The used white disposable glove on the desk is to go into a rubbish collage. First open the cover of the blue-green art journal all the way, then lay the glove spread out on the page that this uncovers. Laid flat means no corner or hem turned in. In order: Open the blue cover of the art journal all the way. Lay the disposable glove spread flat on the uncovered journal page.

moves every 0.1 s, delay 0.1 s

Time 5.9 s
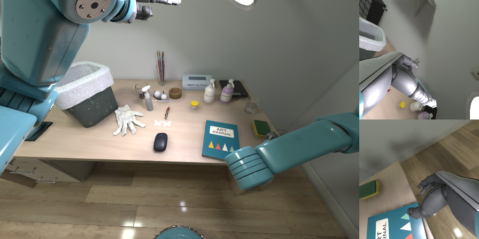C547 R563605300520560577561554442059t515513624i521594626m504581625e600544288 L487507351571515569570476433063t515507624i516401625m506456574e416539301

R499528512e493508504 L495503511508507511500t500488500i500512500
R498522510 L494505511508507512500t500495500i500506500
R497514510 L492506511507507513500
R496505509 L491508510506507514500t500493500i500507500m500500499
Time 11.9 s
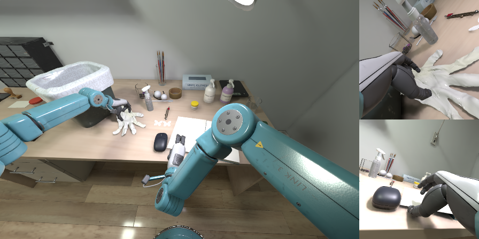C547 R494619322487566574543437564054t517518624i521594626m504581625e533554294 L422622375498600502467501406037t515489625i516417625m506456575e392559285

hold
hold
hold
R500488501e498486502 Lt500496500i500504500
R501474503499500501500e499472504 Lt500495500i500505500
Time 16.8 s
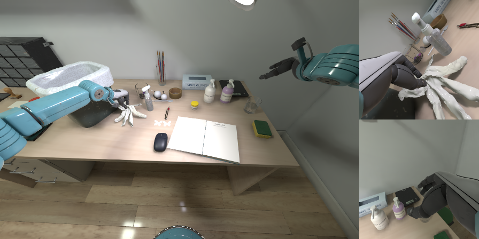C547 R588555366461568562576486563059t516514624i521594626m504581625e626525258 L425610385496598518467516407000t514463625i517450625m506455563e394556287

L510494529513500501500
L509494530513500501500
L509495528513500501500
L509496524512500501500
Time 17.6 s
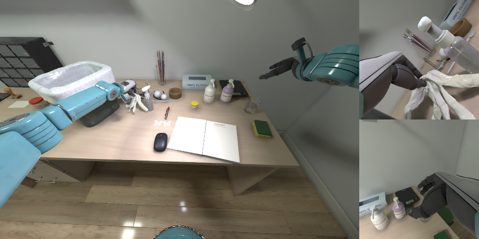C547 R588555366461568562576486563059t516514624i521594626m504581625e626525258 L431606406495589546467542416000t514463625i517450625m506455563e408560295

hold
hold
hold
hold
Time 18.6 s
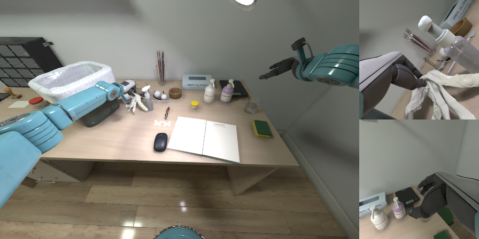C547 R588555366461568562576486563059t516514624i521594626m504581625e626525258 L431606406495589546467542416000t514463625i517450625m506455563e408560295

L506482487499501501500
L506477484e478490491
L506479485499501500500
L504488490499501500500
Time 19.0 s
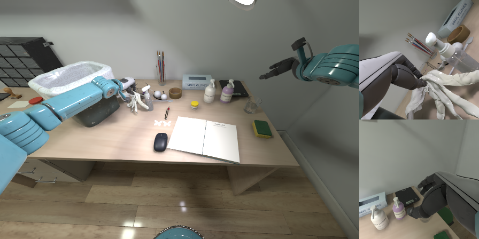C547 R588555366461568562576486563059t516514624i521594626m504581625e626525258 L433598401495589546465541416000t514463625i517450625m506455563e402558292

R500500500 L502495496
hold
hold
hold
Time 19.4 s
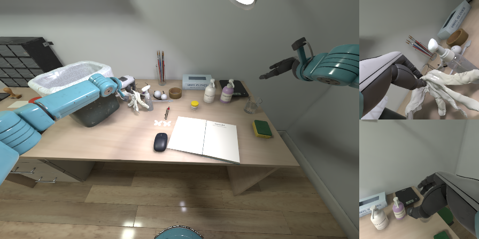C547 R588555366461568562576486563059t516514624i521594626m504581625e626525258 L434596399495589545465541416000t514463625i517450625m506455563e399556291

L500500500
hold
hold
hold
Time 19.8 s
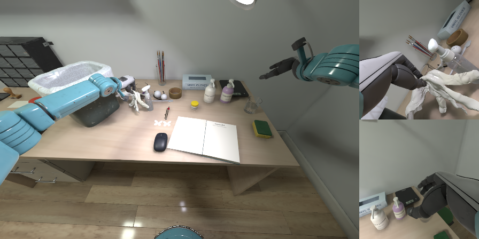C547 R588555366461568562576486563059t516514624i521594626m504581625e626525258 L434596399495589545465541416000t514463625i517450625m506455563e399556291

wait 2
L497489495500496500500
L493477489500491500500
L490467485500488500500
L491464483499487500500
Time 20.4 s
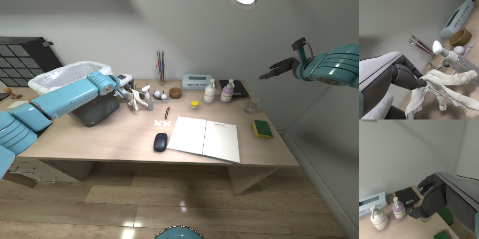C547 R588555366461568562576486563059t516514624i521594626m504581625e626525258 L432591397492589545470541414000t514463625i517450625m506455563e396556289

L494461481499489500500
L499459478499492501500
L508459473498498501500e490480495
L519462469497503500500
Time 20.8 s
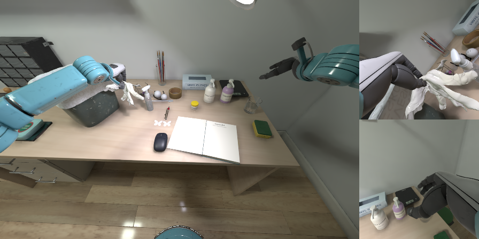C547 R588555366461568562576486563059t516514624i521594626m504581625e626525258 L430575388485589542484540410000t514463625i517450625m506455563e391551286

L528470465496506500500
L535479462496508501500
L538484461496510501500
L539485460496510501500
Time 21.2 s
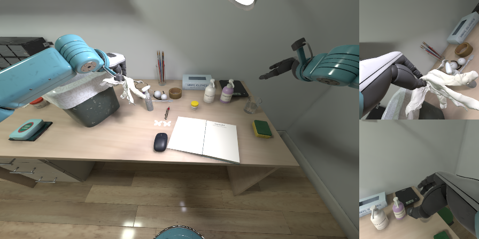C547 R588555366461568562576486563059t516514624i521594626m504581625e626525258 L440562374487591539477536410000t514463625i517450625m506455563e388545285

L540486460495511501500e504488504
L540486461495511500500
L540487461494512500500
L540488461494512501500
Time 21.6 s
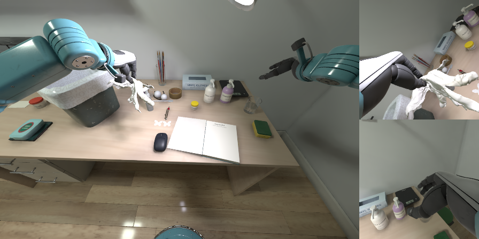C547 R588555366461568562576486563059t516514624i521594626m504581625e626525258 L457556357492593536463531412000t514463625i517450625m506455563e389541286

L540488462494512501500
L542489463494512501500
L543491464494511501500e524486516
L544493465494511501500e528485516
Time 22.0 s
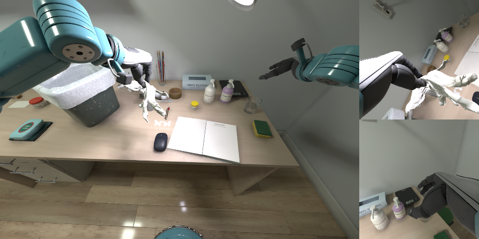C547 R588555366461568562576486563059t516514624i521594626m504581625e626525258 L474551340496596529448523418000t514463625i517450625m506455563e396537291

L546497467493510501500e532488517
L548500469493509500500
L549505471494508500500
L549509474494507500500
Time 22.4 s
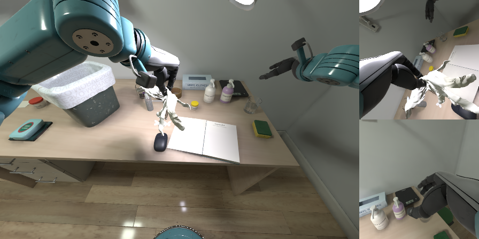C547 R588555366461568562576486563059t516514624i521594626m504581625e626525258 L494549326498598521436515425000t513463625i517450625m506455563e410531298

L550514477494507500500
L550518481494507500500
L550523484494508500500
L548527487494507500500e539511504
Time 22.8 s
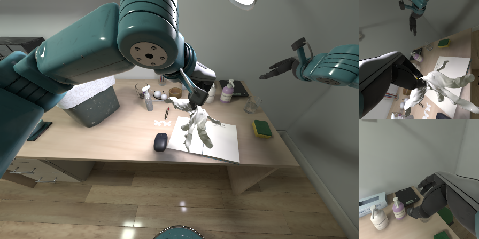C547 R588555366461568562576486563059t516514624i521594626m504581625e626525258 L515555315499599512428508431000t513463625i517450625m506455563e428532304

L545532490495506499500e536514502
L542537492496505499500
L539542496497504499500
L535543500498503499500e526516497
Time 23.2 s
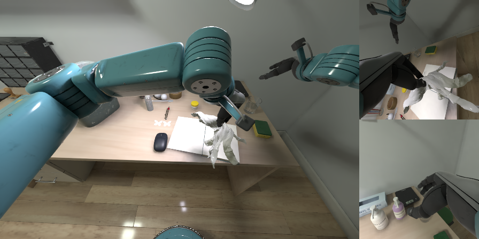C547 R588555366461568562576486563059t516514624i521594626m504581625e626525258 L534568310500600504422503437000t513463625i517450625m506455563e444538305

L529543506499503499500e520505497
L524541515499502500500e516506497
L517537524499501500500e513514496
L511534530e509517496
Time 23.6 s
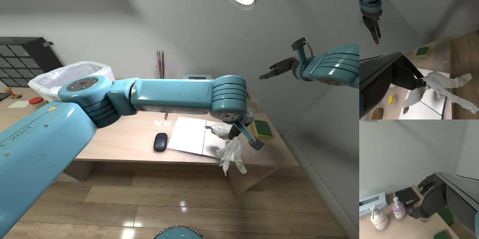C547 R588555366461568562576486563059t516514624i521594626m504581625e626525258 L547586312500600502420501440000t513463625i517450625m506455563e454542303

L505530533
L503528534500500500500
L503526535
L503526533500500500500
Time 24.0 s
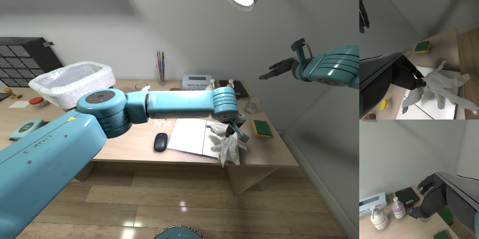C547 R588555366461568562576486563059t516514624i521594626m504581625e626525258 L551600325499600500420500441000t513463625i517450625m506455563e459549302

L502526529
L502526523500500500500
L502525517
L501523512
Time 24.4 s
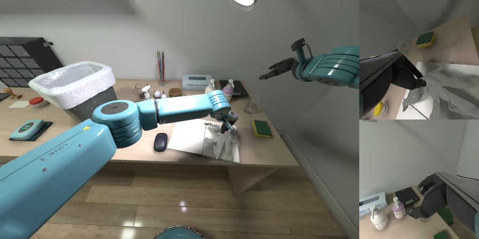C547 R588555366461568562576486563059t516514624i521594626m504581625e626525258 L552611337499600500419499441000t513463625i517450625m506455563e465555298

L501518508
L501512505
L501506502
hold
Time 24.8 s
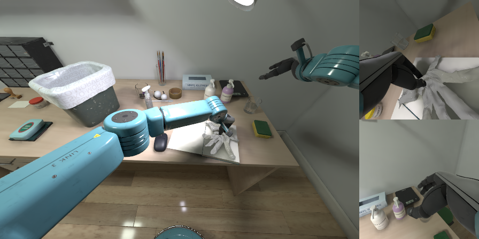C547 R588555366461568562576486563059t516514624i521594626m504581625e626525258 L553619341499600500419499441000t513463625i517450625m506455563e469559296

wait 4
L500500500
hold
hold
hold
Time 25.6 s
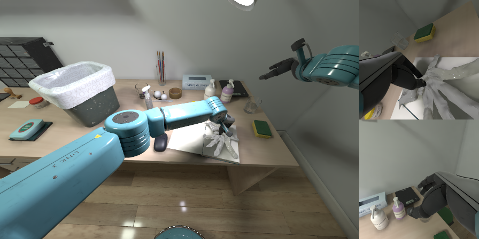C547 R588555366461568562576486563059t516514624i521594626m504581625e626525258 L553619341499600500420499441000t513463625i517450625m506455563e469559296

hold
Lt503487495i502511496
Lt502503499i499493501m500501504
Lt502521500i498475502m500501509
Lt502525500i498467501m500499508
Lt501523500i499472499m500500506
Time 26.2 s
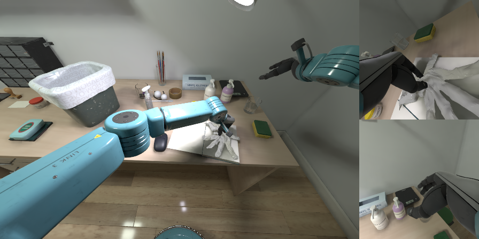C547 R588555366461568562576486563059t516514624i521594626m504581625e626525258 L553618341499600500419500441012t515474625i516438627m506456570e469559296

Lt500512499i499478496m500501504
Li500486496m500501502
Li500496499
Li500503501
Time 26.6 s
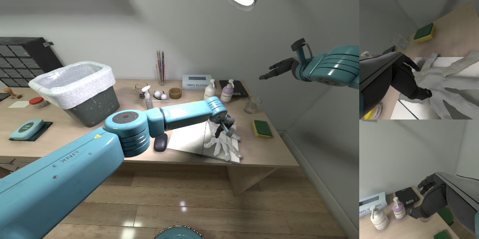C547 R588555366461568562576486563059t516514624i521594626m504581625e626525258 L553619341499600500420499441042t515490625i515410623m506457574e469560296

Li500505502
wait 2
Li500501500
Lt500498500i500503500
Lt500494500i500507500m500500498
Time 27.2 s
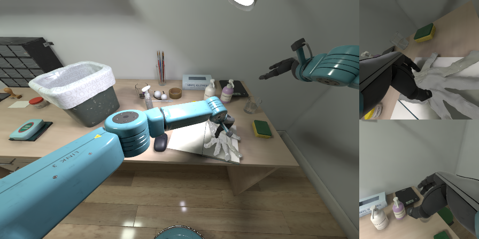C547 R588555366461568562576486563059t516514624i521594626m504581625e626525258 L553619341499600500420499441040t515491624i515415625m506456574e469560296

Lt501491500i501510500m500500497
Li500507500m500500497
Li500504500m500500497
Lt500497500i500503500m500500497
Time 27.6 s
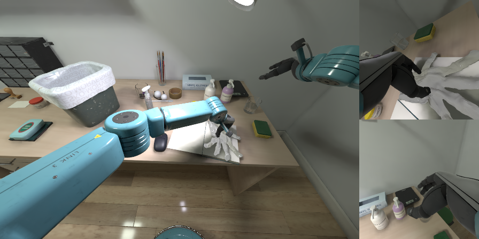C547 R588555366461568562576486563059t516514624i521594626m504581625e626525258 L553619341499600500420499441027t516483624i516425625m506456571e469560296

Lm500500497
Lm500500499
Lt500498500i500501500m500500501
Lm500500502
Lm500500503
hold
Lm500500502
hold
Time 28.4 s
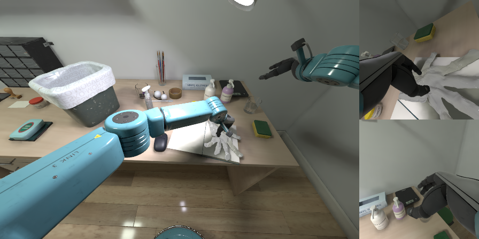C547 R588555366461568562576486563059t516514624i521594626m504581625e626525258 L553619341499600500420499441022t516479624i516428625m506456572e469560296

Lm500500501
Lm500500501
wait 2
L500492500
L500483500
L500477500t499502500i499497500m500500502
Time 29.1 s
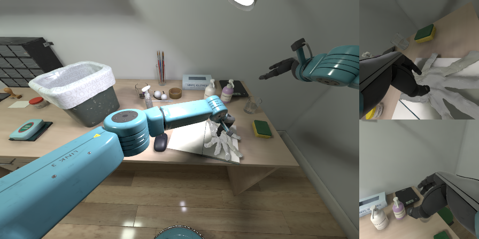C547 R588555366461568562576486563059t516514624i521594626m504581625e626525258 L553617341499600500419499441022t516479624i516428625m506457573e469559296

L499474500t499508500i499492500
L498469498498501501500t500511500i500489500m500500501
L495463494495503501500t500509500
L492458491492505502500e493473507
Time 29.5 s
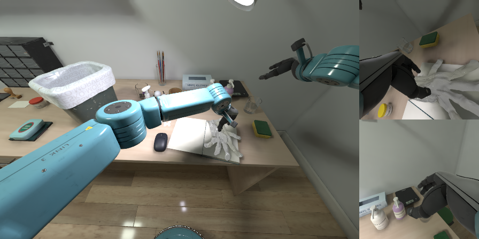C547 R588555366461568562576486563059t516514624i521594626m504581625e626525258 L552604340499600498419498442035t515488625i515418625m506457574e467554298

L489456488490506503500e493467506
L488458486488507503500e495467504
L487463485487508503500e497473501
L488473487489507503500e499480500
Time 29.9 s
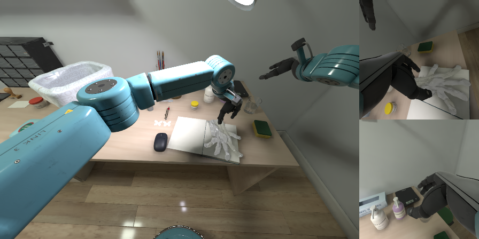C547 R588555366461568562576486563059t516514624i521594626m504581625e626525258 L547586334494599484414487450039t515491625i515416625m506457574e464541301

L491483490492505502500e499486500
L495492495495502501500e500492500
hold
hold
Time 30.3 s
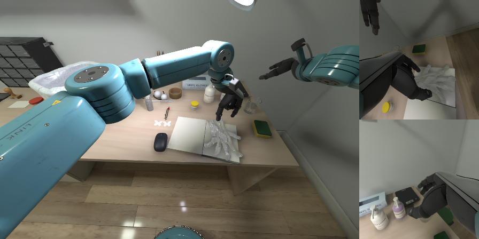C547 R588555366461568562576486563059t516514624i521594626m504581625e626525258 L544580331491596474412480457039t515491625i515416625m506457574e463535301

hold
L500505500501496500500t500494500i500506500
L500510501503491500500t500488500i500511500
L499514503504486501500t500488500i500512500
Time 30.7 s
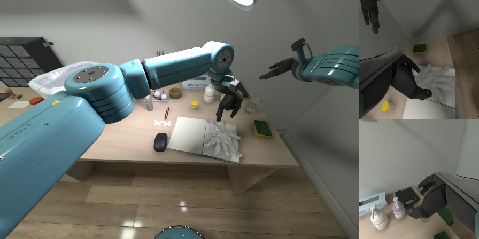C547 R588555366461568562576486563059t516514624i521594626m504581625e626525258 L544581331492596475414480453034t515488625i515420625m506457574e463535301

L498516503504483501500t500499500i500501500
L498518503505482500500t500495499i500505499m500500499
L498519503505482500500t500498500i500503500m500499500
L498518503505482500500t500496500m500500501e497508501
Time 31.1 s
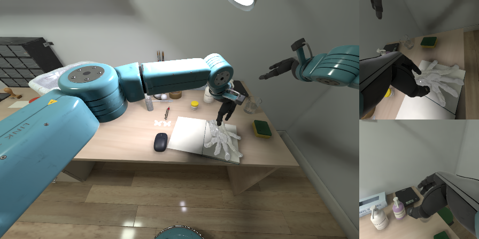C547 R588555366461568562576486563059t516514624i521594626m504581625e626525258 L543588332496598480428484433022t515479624i515428625m506457574e459535302

L499518502505481500500t500498500i500502500m500500501e501514501
L499518502505481500500t500492499i500508499m500500498e502516500
L499519503505481501500t500498500i500502500m500500499e504517498
L499518503505482501500t500501500i500498500m500500501e507518497
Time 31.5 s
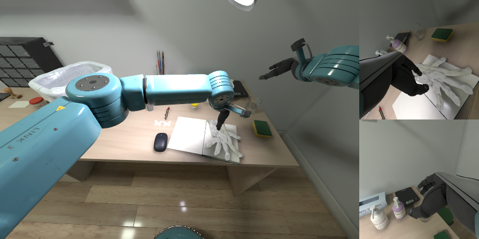C547 R588555366461568562576486563059t516514624i521594626m504581625e626525258 L543596334500599487449489415014t515474624i516433625m506456573e458540302

L499518502506482501500m500500501e509520496
L499519502506481500500e510521495
L499520502505482500500e512518494
L499522502504485500500e512518494
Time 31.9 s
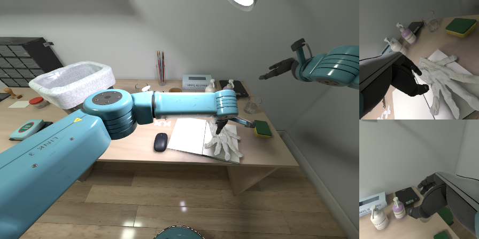C547 R588555366461568562576486563059t516514624i521594626m504581625e626525258 L543604335502600495474496404018t515476624i516430625m506456574e462549301

L499526503503488501500e511523492
L499528503502493500500e507523493
L500526502e504521493
L500519501e502517494
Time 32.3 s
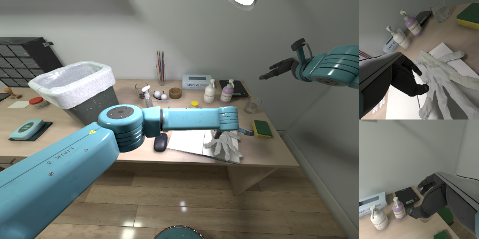C547 R588555366461568562576486563059t516514624i521594626m504581625e626525258 L542615336503600499488499401018t515476624i516430625m506456574e466557298

L499512500e501512496
L499506500e500506499
Le500502500
hold
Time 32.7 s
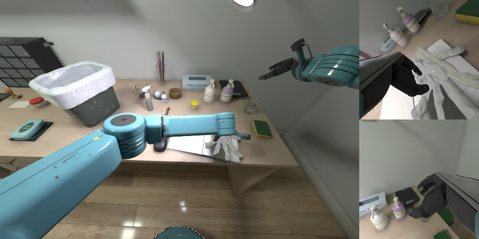C547 R588555366461568562576486563059t516514624i521594626m504581625e626525258 L542619337503600499488500401018t515476624i516430625m506456574e466562296

Lt500497500i500501500
Lt500493499i500505499m500500498
Lt501491499i501507499
Lt500496499i500503499m500500498
L500502499t500508501i500492501m500501500
L500502498t499518501i499483501m500500502
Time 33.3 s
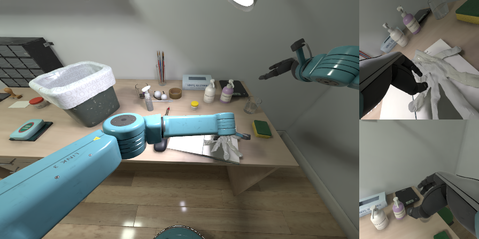C547 R588555366461568562576486563059t516514624i521594626m504581625e626525258 L542619337503600499488500401008t516469623i516435624m506456572e466562296

L499502497t500520501i499483501
Lt500517500i499486500
L499502498t500513500i500490500
Lt500510500i500492500
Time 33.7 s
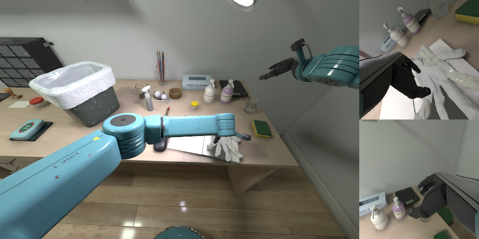C547 R588555366461568562576486563059t516514624i521594626m504581625e626525258 L542619336503600500488500401034t515487624i515419625m506457574e466563296

L499502498t500506500
L499502498t500499500
L499502498t500492500i500506500
L499502498t500486500i500513500m500500497
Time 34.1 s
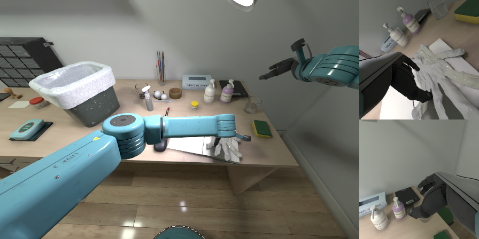C547 R588555366461568562576486563059t516514624i521594626m504581625e626525258 L542619335503600500488500401046t515495624i515411625m506456574e466563296

L499502498t501484499i501516499
Lt501487499i501513499m500500497
Lt500492499m500500497
L500502499t500496500m500500497
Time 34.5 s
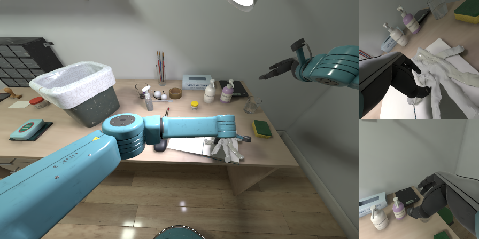C547 R588555366461568562576486563059t516514624i521594626m504581625e626525258 L542619335503600499488500401024t516481624i516427624m506456571e465563296

Li500500501m500500497
Lm500500497
L500500500m500500499
Li500501500m500500501
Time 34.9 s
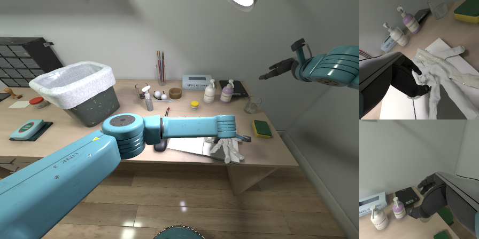C547 R588555366461568562576486563059t516514624i521594626m504581625e626525258 L542619335503600500488500401020t516477624i516429625m506456567e465563296

Lt500499500m500500502
L500501500
Lm500500501
Lt499503501i499497501m500500502
Lt499511501i499489501m500500504
Lt499515500i499485500m500500505
